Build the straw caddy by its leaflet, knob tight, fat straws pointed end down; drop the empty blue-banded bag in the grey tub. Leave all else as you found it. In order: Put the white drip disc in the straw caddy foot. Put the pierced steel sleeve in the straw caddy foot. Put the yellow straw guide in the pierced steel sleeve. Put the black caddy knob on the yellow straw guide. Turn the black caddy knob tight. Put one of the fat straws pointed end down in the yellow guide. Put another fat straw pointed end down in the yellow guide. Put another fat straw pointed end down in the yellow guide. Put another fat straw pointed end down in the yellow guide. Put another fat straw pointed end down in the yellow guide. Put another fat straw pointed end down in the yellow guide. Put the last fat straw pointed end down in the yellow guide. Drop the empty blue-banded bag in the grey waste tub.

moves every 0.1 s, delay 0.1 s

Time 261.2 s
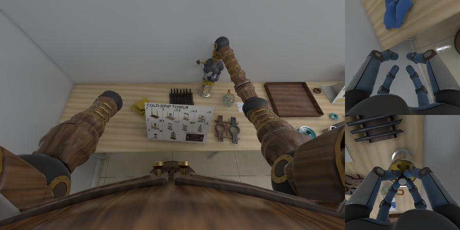C563 R572701427500600501579500561019t500480677i520499677m503519677r481502677e598639326 L348690273468587536592519535038t500529679i529500679m500471679r471500679e430636332

R500503498499509500500t501523485i468506478m491468478r532491477
R500503498500510500500e499499502
R500503497500509499500
R500504497500506500500
Rt501523485i468507478m490468478r532490477
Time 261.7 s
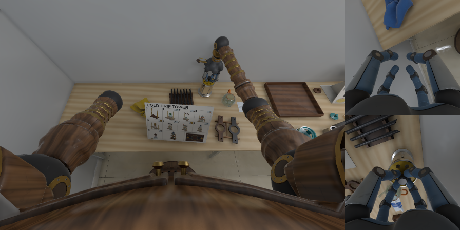C563 R572700427500600501587499550019t500480677i520499677m503519677r481502677e598639326 L348690273468587536592519535038t500529679i529500679m500471679r471500679e430636332

R500503498
hold
hold
Rt501512493i483504490m496483490r517496490
Rt500500501i499500500m500499500r501500500
Rt500499500i501500500m500501500r499500500
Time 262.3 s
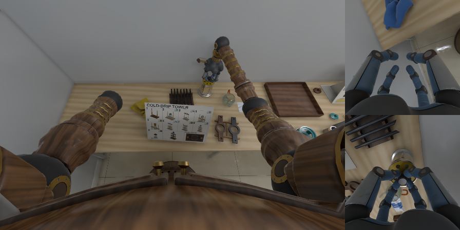C563 R572700427500600501587500550020t500480677i520498677m503520677r480502677e598640326 L348690273468587536592519535038t500529679i529500679m500471679r471500679e430636332

R500504498t500499500i501500500m499501500r498499500
R500504498t500498499i501501499m499502499r498499499
Rt500498500i501501500m499502500r497499500
Rt500492500i508502500m497509500r491499501
Rt500492501i510502501m496511501
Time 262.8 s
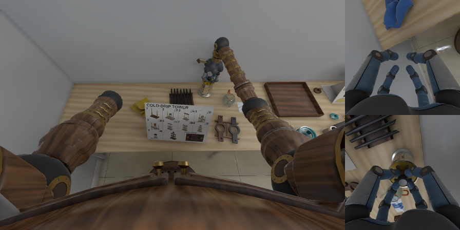C563 R571701426500600500587500549027t500476678i523498678m504523677r477502677e598640325 L348690273468587536592519535038t500529679i529500679m500471679r471500679e429636332

Rm497508502r493499502
Ri504501501
R500496499m500500501r498499501
R500492499i499500500
R500484499i499500500
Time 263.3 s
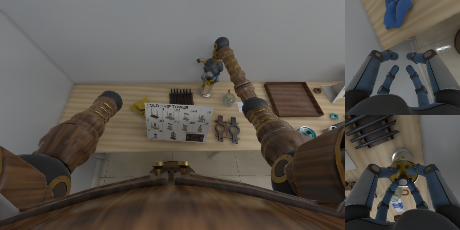C563 R571700426500600500587500549043t500469679i532500679m500532679r469501679e598640325 L348690273468587536592519535038t500529679i529500679m500471679r471500679e429636332

R500475499
R500468499
R500466498
R500470499
R500479499
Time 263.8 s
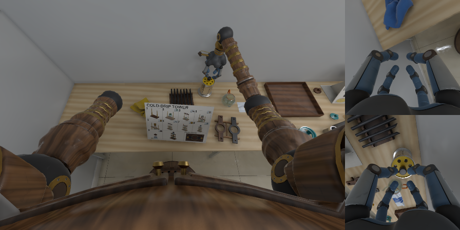C563 R571685426500600501587500549043t500469679i532500679m500531679r468500679e599637327 L348690273468587536592519535038t500529679i529500679m500471679r471500679e429636332

R500489499e502491507
hold
hold
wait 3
Rt500510501i493500500m500503500r507500500
Rt500514497
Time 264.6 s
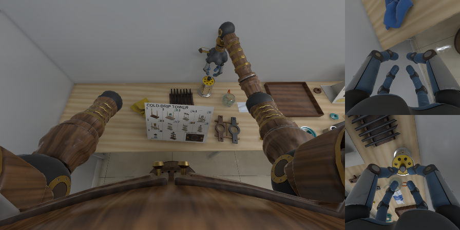C563 R571681426500600500587500549043t500469679i532500679m500531679r468500679e601635328 L348690273468587536592519535038t500529679i529500679m500471679r471500679e429636332

Rt500523488i494500500
Rt500527482
Rt500523483
Rt500518486
Rt500516487
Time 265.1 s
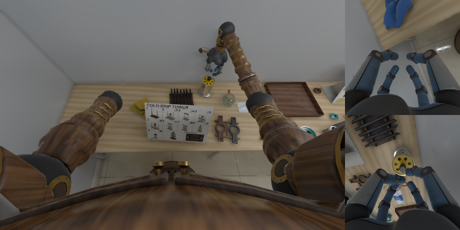C563 R571681426500600500587500549013t500501662i525500679m500534679r475500679e601635328 L348690273468587536592519535038t500529679i529500679m500471679r471500679e429636332

Rt500515487
Rt500515482
Rt500515480
Rt500512483
Rt500508487
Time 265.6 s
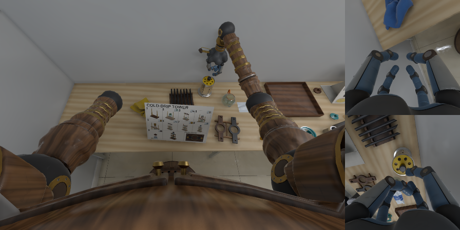C563 R571681426500600500587500549000t500526638i525500679m500534679r475500679e601635328 L348690273468587536592519535038t500529679i529500679m500471679r471500679e429636332

Rt500503495
R500500497500497500500t500501497
R499501496501493500500t500500498
R498502494502487500500
R497502492503481500500t500500497
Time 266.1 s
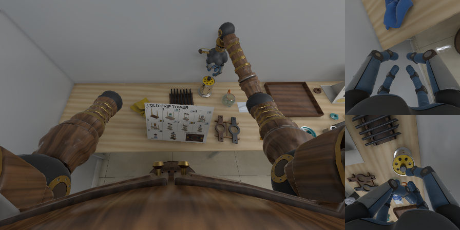C563 R571682426500600501585500553000t500534626i525500679m500534679r475500679e601635328 L348690273468587536592519535038t500529679i529500679m500471679r471500679e429636332

R497504490504475501500t500500497
R497506489505471501500t500501497
R496506489505469501500e513506487
R496506488504469501500e514504488
R496506488504469501500e512505487
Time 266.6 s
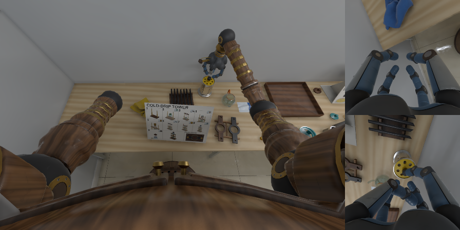C563 R569685422497600508549494587000t500534622i525500679m500534679r475500679e607640320 L348690273468587536592519535038t500529679i529500679m500471679r471500679e429636332

R495507488505469501500e511506486
R495507487506469501500e511505486
R495507486506469500500t500499498
R495507485506469500500t500499499
R495508485506469500500t500499498
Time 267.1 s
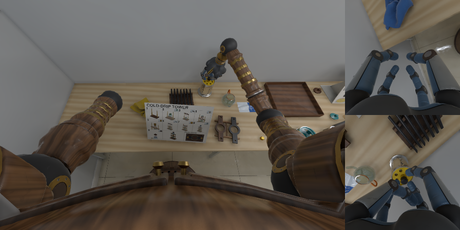C563 R566689415489598515491484598000t500534621i525500679m500534679r475500679e614644311 L348690273468587536592519535038t500529679i529500679m500471679r471500679e429636332

R495508485507470499500e511504485
R494508485508470499500t500501500e512503485
R494508485507469500500t500501502
R494508485507469500500
R494509485507469499500t500500502
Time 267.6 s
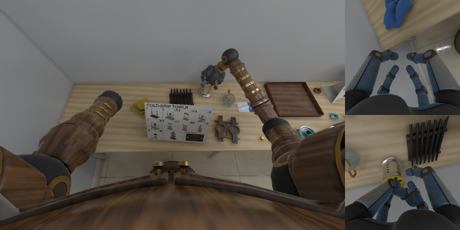C563 R562694408481596519437473573000t500534620i525500679m500534679r475500679e620647302 L348690273468587536592519535038t500529679i529500679m500471679r471500679e429636332

R494509485507470499500
R494508485507470500500t500499498e512497491
R494508485507469500500t500499498
R495508486507469499500
R495508486507469499500
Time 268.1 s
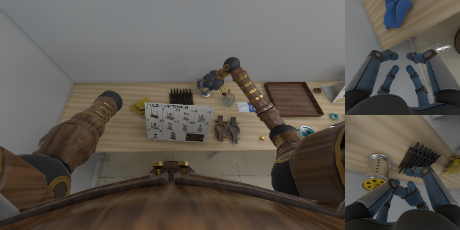C563 R558699400471594518408467520000t500534620i525500679m500534679r475500679e626647295 L348690274468587536592519535038t500529679i529500679m500471679r471500679e429636332

R494508485508469499500
R494508485508470499500t500501501
R494507486508470500500t500501502
R495507486509470500500e509491499
R495507487511470499500
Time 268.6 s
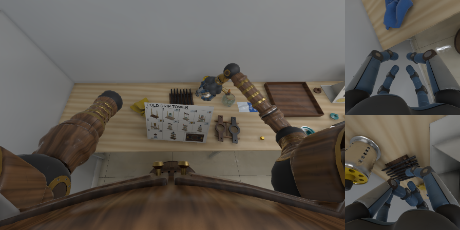C563 R555703392463592512413471460000t500534621i525500679m500534679r475500679e631644292 L348690274468587536592519535038t500529679i529500679m500471679r471500679e429636332

R495507488512470500500t500500498
R495506488513471500500
R496505489514472500500
R495505489514472501500
R496506489514472501500t500500501
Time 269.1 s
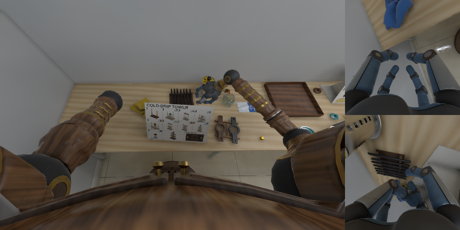C563 R552708386457590512450488414000t500534620i525500679m500534679r475500679e635642288 L348690274468587536592519535038t500529679i529500679m500471679r471500679e429636332

R497507490513474501500
R498509492511478501500t500500502
R502517498508484501500
R505525502506489500500
R505521504t500500498
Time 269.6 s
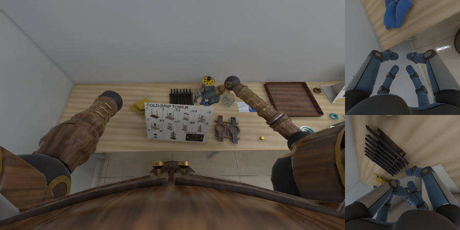C563 R551714382451586511493508401000t500534622i525500679m500534679r475500679e638641285 L348690274468587536592519535038t500529679i529500679m500471679r471500679e429636332

R503514504501499500500t500499498
R502507501
hold
hold
Rt500501501
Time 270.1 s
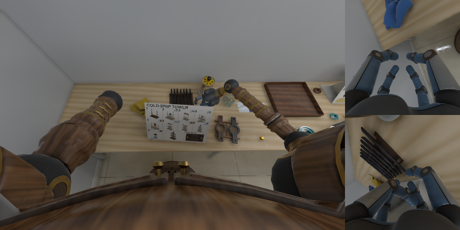C563 R552721384450586511498511401000t500533620i525500679m500534679r475500679e636643285 L348690274468587536592519535038t500529679i529500679m500471679r471500679e429636332

Rt500501502
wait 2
Rt500500498
hold
R499499499
hold
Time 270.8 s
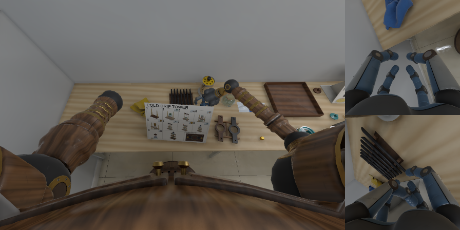C563 R552721384450586511498511401000t500534620i525500679m500534679r475500679e636643285 L348690274468587536592519535038t500529679i529500679m500471679r471500679e429636332

Rt500500501
hold
Rt500500502
Ri496500500r504500500
hold
Rt500500498i496500500r504500500
hold
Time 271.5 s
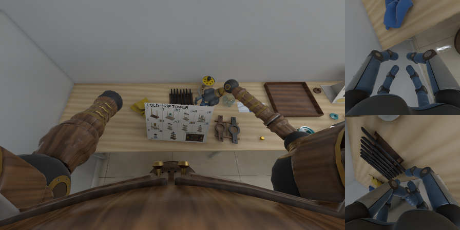C563 R552721384450586511498511401000t500534622i522500679m500534679r478500679e636643285 L348690274468587536592519535038t500529679i529500679m500471679r471500679e429636332

hold
Ri499500500r501500500
Rt500500501
hold
Rt500500502
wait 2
R496504500t500499498
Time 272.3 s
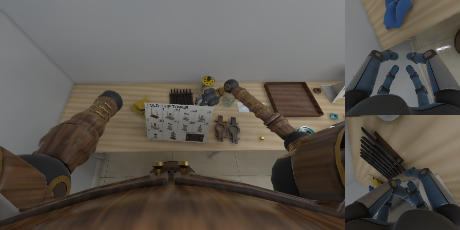C563 R552721384450586511498511401000t500534622i520500679m500534679r480500679e636643285 L348690274468587536592519535038t500529679i529500679m500471679r471500679e429636332

R492510501t500499499
R487520502t500499498
R483527503t500500499
R483525502t500501500
R487519501
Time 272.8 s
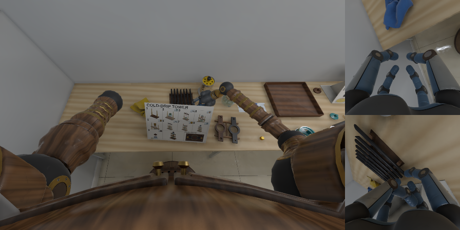C563 R547730385450586510498511401000t500533619i520500679m500534679r480500679e630646288 L348690274468587536592519535038t500529679i529500679m500471679r471500679e429636332

R492513500501500500500t500501502e493503507
R494508500
R498503500t500500501
R499501499500500500500t500499499
hold
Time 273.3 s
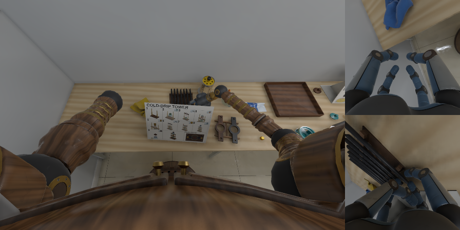C563 R542737386450586511498511401000t500535622i520500679m500534679r480500679e627648290 L348690274468587536592519535038t500529679i529500679m500471679r471500679e429636332

R500499499t500499499
Rt500500499
hold
Rt500500501
Rt500500502
Ri496500500r504500500
hold
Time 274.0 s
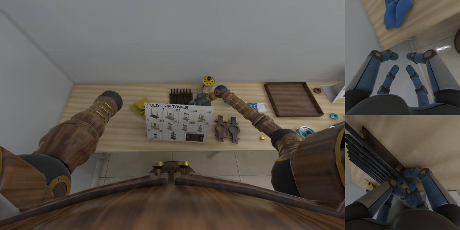C563 R542737386450586510498511401000t500534621i520500679m500534679r480500679e627648290 L348690274468587536592519535038t500529679i529500679m500471679r471500679e429636332

Rt500500498i496500500r504500500
Ri496500500r504500500
Rt500500498i496500500r504500500
Ri496500500r504500500
Rt500500501i496500500r504500500
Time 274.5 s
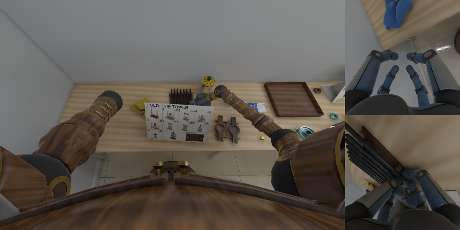C563 R542737386450586510498511401000t500534619i515500679m500534679r485500680e627648290 L348690274468587536592519535038t500529679i529500679m500471679r471500679e429636332

hold
Rt500500502i495499498r506499498
Ri492499497r508499496
Ri491499495r509499495
Rt500500498r509499495
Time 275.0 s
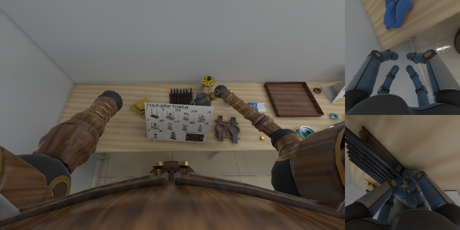C563 R542737386450586510498511401000t500534621i514500681m500534679r486500681e627648290 L348690274468587536592519535038t500529679i529500679m500471679r471500679e429636332

hold
R500499499
R500496499
R500492499
R500487499
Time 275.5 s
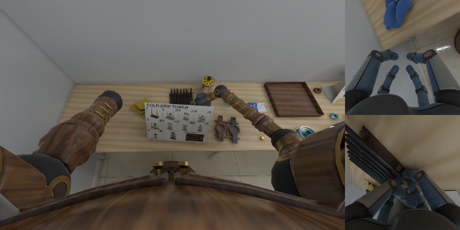C563 R542736386450586510498511401000t500534619i514499680m500534679r487499680e627648290 L348690274468587536592519535038t500529679i529500679m500471679r471500679e429636332

R500483499
R500485499
R500490499
hold
hold
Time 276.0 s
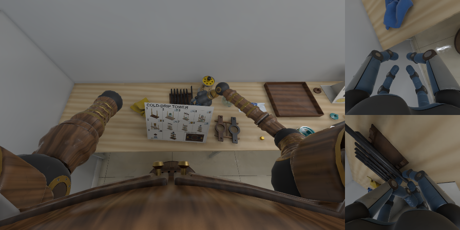C563 R542729386450586511498511401000t500534619i514499680m500534679r487499680e629646290 L348690274468587536592519535038t500529679i529500679m500471679r471500679e429636332

hold
hold
hold
R500493499498501502500
R499485499496503504500
R499473500493506506500
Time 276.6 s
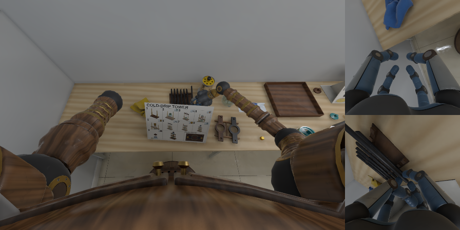C563 R542727386448585509497509400000t500534619i514499680m500534679r487499680e629646290 L348690274468587536592519535038t500529679i529500679m500471679r471500679e429636332

R499461500489509509500
R499450500485512512500
R498442500483514514500e506493503
R498438500482514515500e507492503
R499437500481514516500e505495501
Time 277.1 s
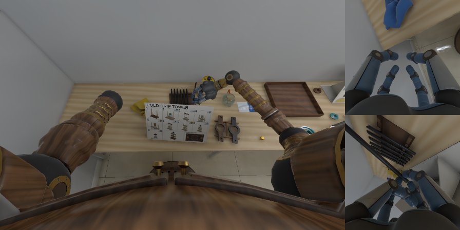C563 R541701386433574502476481405000t500534619i514499680m500534679r487499680e632643290 L348690274468587536592519535038t500529679i529500679m500471679r471500679e429636332

R503437501481515517500e505496498
R509438503480516517500e505497496
R518441506480516517500e506497495
R527446509480517517500e507496494
R536452513479517517500e507495494
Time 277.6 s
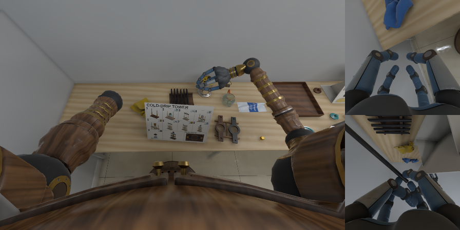C563 R546667388415552503461440430000t500534619i514499680m500534679r487499680e637641288 L348690274468587536592519535038t500529679i529500679m500471679r471500679e429636332

R541458518480517517500e506495497
R543468525480517517500e504496501
R543477532480518518500e501496506
R541486538480518518500e498496511
R539493541481517516500e496496515
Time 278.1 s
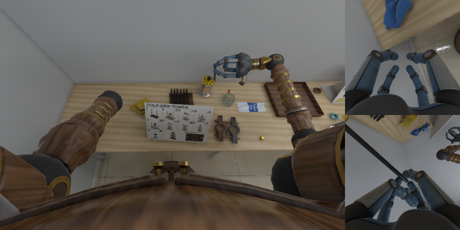C563 R569648403405527518469409473000t500534619i514499680m500534679r487499680e640638286 L348690274468587536592519535038t500529679i529500679m500471679r471500679e429636332

R534497538483516514500e496496515
R528498531486513511500
R519499521491510508500
R510499512495506505500
R504500505498503502500
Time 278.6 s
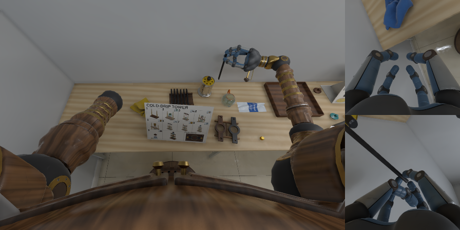C563 R584647420407513534487401503000t500534619i514499680m500534679r487499680e638636292 L348690273468587536592519535038t500529679i529500679m500471679r471500679e429636332

hold
R499499499
R499499499500501500500
hold
hold
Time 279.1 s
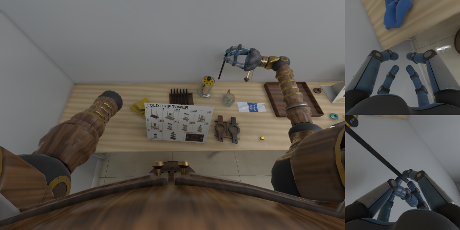C563 R585647422407512536489401505000t500534619i514499680m500534679r487499680e638636293 L348690273468587536592519535038t500529679i529500679m500471679r471500679e429636332

hold
R495498501
R489498504501500501500
R481499509501500502500
R473499513501500503500e489501516
R468499516502500503500e487501518
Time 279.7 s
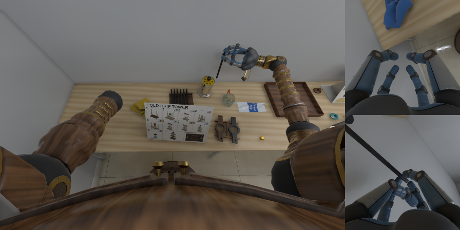C563 R581647424407511536490401504000t500534619i514499680m500534679r487499680e636637295 L348690274468587536592519535038t500529679i529500679m500471679r471500679e429636332

R468501516502501503500e484504518
R476507511
R487514505501500502500
R495519501
R499521499
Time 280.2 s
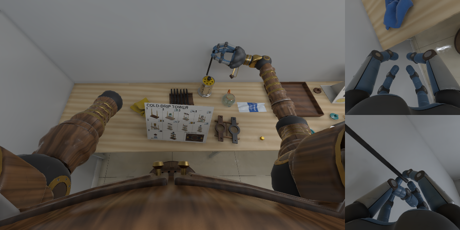C563 R567650431407505536495400501000t500534619i514499680m500534679r487499680e629639302 L348690273468587536592519535038t500529679i529500679m500471679r471500679e429636332

R500517499500501499500
R499511499
R499505498
R500501498500500500500
hold
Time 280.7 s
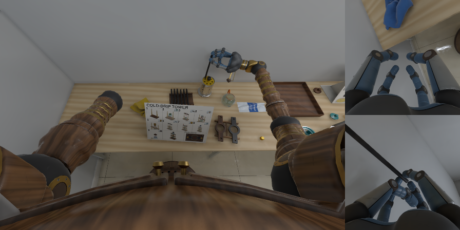C563 R567658432407505536495400501000t500534619i514499680m500534679r487499680e625642302 L348690273468587536592519535038t500529679i529500679m500471679r471500679e429636332

hold
hold
R499501499
R499503499
R499505499e499497505
R499506499e499497505
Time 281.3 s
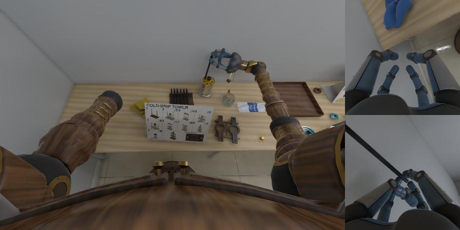C563 R567659432407505536495400501000t500534619i514499680m500534679r487499680e625642303 L348690273468587536592519535038t500529679i529500679m500471679r471500679e429636332

R500506498
R500507497
R500506496
R499505497
R499502498
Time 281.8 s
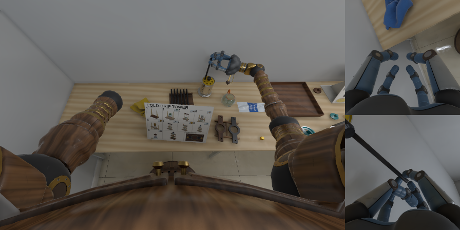C563 R567663431407505536495400501000t500534619i514499680m500534679r487499680e624642303 L348690273468587536592519535038t500529679i529500679m500471679r471500679e429636332

hold
hold
hold
hold
R499503498
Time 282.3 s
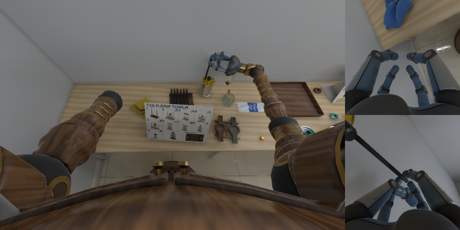C563 R567664431407505536495400501000t500534619i514499680m500534679r487499680e624643303 L348690273468587536592519535038t500529679i529500679m500471679r471500679e429636332

R499509498
R500517499
R500523499
R500527499e490500512
R499529499e489498514
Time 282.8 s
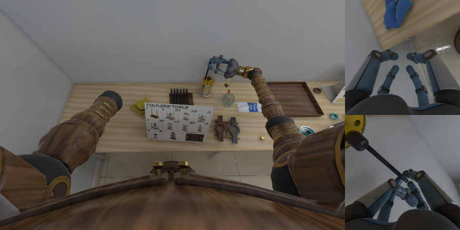C563 R567672431407505536495400501000t500534619i514499680m500534679r487499680e621644305 L348690273468587536592519535038t500529679i529500679m500471679r471500679e429636332

R500528499e487498515
R499526498500500500500e486498516
R499519499e489497514
R499510499
R500504499
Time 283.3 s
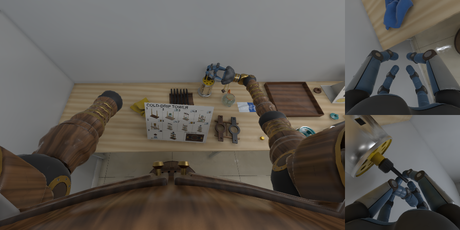C563 R567686431407504536496400501000t500534619i514499680m500534679r487499680e615643311 L348690273468587536592519535038t500529679i529500679m500471679r471500679e429636332

hold
hold
R499499498
hold
hold
hold
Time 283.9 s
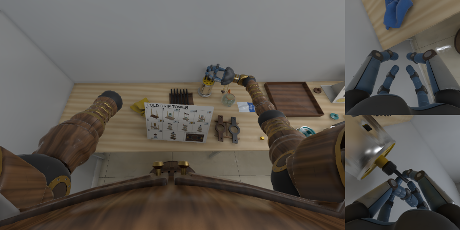C563 R567688431407504536496400501000t500534619i514499680m500534679r487499680e614643311 L348690273468587536592519535038t500529679i529500679m500471679r471500679e429636332

Ri504500501r496500501
Rt500500499
hold
Rt500500501i503500500r496500500
Ri504501500r496501500
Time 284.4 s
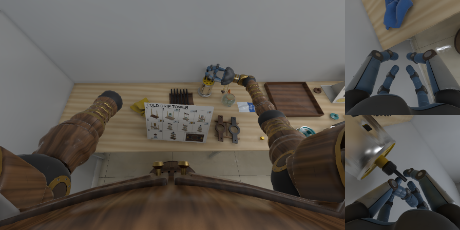C563 R567688431407505536496400501000t500534618i518499681m500534679r484499681e614643311 L348690273468587536592519535038t500529679i529500679m500471679r471500679e429636332

Rt500500502i504501500r496501500
Rt500500502r496501500
Ri501500500r498500500
Ri500500499r500500499
Rt500500498
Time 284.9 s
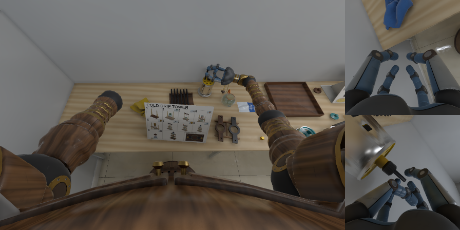C563 R567688431407505536496400501000t500534621i521500680m500534679r480500680e614643311 L348690273468587536592519535038t500529679i529500679m500471679r471500679e429636332

Rr501500499
Ri499500499
R500497498i499500499
R501493498
R504488496t500500501
R510478494t500500503
R515468492t500500502
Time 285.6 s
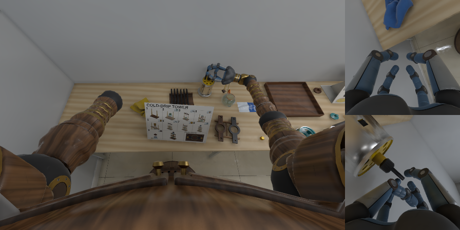C563 R568685430407505536495400501000t500534620i520500679m500534679r480500679e616644309 L348690273468587536592519535038t500529679i529500679m500471679r471500679e429636332

R517466489501499499500e519495487
R513471486503497498500t500500498e518493490
R500485482507493495500e510494496
R486500479511490491500t500500498
R474509476515486487500
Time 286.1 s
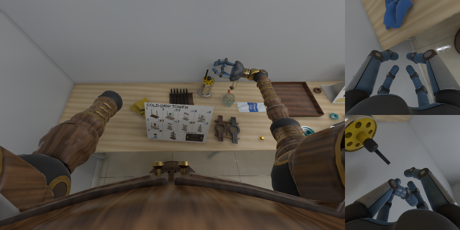C563 R574672424406507532491401496000t500534620i520500679m500534679r480500679e625643301 L348690274468587536592519535038t500529679i529500679m500471679r471500679e429636332

R467515472517484485500t500500501
R464517469518483484500e501499500
R464517468518482483500t500500502
R464516468518482483500
R464517468519482483500
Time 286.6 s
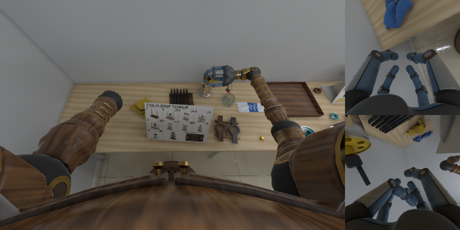C563 R557681408405528509470414459000t500534621i520500679m500534679r480500679e626644298 L348690273468587536592519535038t500529679i529500679m500471679r471500679e429636332

R468518470519482483500t500500498e504498500
R472520473519482483500e505495502
R478523476519483483500e503496502
R485525479519483484500e503496502
R492527482519483484500t500500501
